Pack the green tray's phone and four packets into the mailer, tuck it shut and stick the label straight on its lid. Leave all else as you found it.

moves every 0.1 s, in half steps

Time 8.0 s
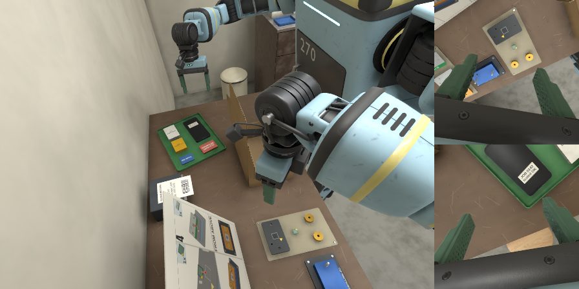C547 R464633448503599485400503502085e505584522 L523609316501600500555499584070e578561267

R479548475497464503497 L547542415500522500500
R479548477499464502500 L548542417498522501500
R479550475499462502500 L548544417498524501500
R479552475499462502500e485514467 L547544415500524500500
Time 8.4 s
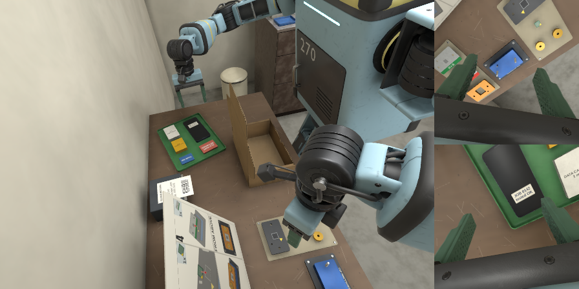C547 R459645442506599485404502474082e501589514 L533618297501600500569499572070e601562265

R482550478499462502500 L545540420500520500500
R482550480497464503500 L528522451498512501500
R485550483499466502500 L508506485
R489532491499478502500
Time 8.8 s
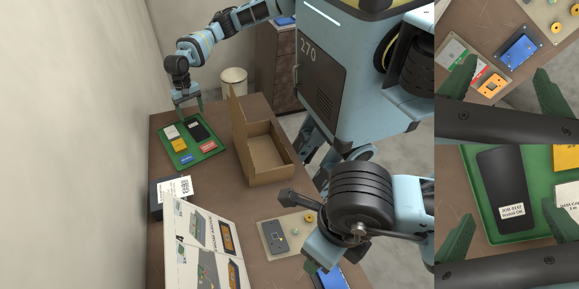C547 R456655438509599486414500449082e499593507 L538623289500600500574500567070e612561267

L498500501
R500500500500500500500
hold
hold
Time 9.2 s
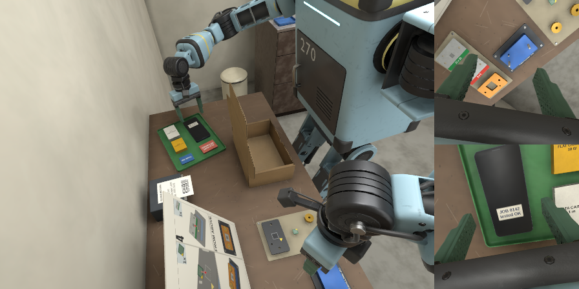C547 R456656438509599485414500448082e498593506 L538623289500600499574500567070e612561267

R499534498
R499566496
R501570498
R499552498
